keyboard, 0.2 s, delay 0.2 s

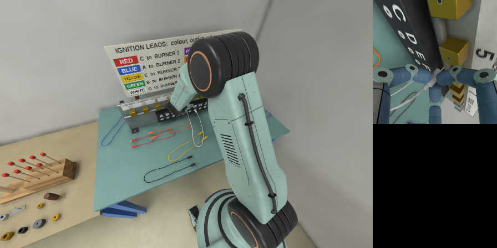R -15 563 602, 11 66 74, 48 -69 54, 10, tips 0 -14 132, 9 6 131, -12 7 132. Base. Camera 1547, 0 78 62, 100 0 0

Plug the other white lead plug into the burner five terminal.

> a6 r1 w1 q2 j2 x10
